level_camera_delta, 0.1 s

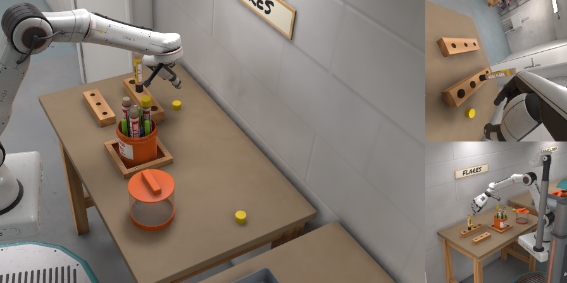R -98 1033 1532, 39 85 35, -67 1 74, 31, tips 21 30 176, 21 103 178, 9 62 105, -14 57 94, -30 56 84. Camera 1192, 3 65 76, 100 -5 0

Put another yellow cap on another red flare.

R512535539500495499501t500500500i500500500m500500500r500500500l500500500
